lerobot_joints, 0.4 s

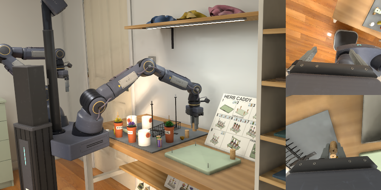R joints 14 56 -33 54 11 64 -11, 563 -493 68, 0 0 -100, -41 -91 0, 23. L joints -34 -27 -18 126 -27 87 22, 222 270 288, 0 0 -100, 0 -100 0, 110. Torso joints 504. Base. Camera -984 -1361 564, 77 62 -17, 62 -78 -4
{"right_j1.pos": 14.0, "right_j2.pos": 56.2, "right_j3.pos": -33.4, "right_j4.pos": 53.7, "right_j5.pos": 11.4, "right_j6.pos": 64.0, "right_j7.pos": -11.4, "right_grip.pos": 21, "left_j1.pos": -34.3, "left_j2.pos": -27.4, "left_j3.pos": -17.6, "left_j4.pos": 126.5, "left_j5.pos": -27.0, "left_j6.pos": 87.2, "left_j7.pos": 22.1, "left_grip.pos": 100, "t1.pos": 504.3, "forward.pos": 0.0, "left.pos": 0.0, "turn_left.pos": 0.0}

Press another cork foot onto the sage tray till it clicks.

{"right_j1.pos": 18.9, "right_j2.pos": 45.1, "right_j3.pos": -36.3, "right_j4.pos": 65.5, "right_j5.pos": 11.8, "right_j6.pos": 61.2, "right_j7.pos": -11.5, "right_grip.pos": 0, "left_j1.pos": -34.3, "left_j2.pos": -27.3, "left_j3.pos": -17.6, "left_j4.pos": 126.5, "left_j5.pos": -27.0, "left_j6.pos": 87.2, "left_j7.pos": 22.1, "left_grip.pos": 100, "t1.pos": 504.2, "forward.pos": 0.0, "left.pos": 0.0, "turn_left.pos": 0.0}
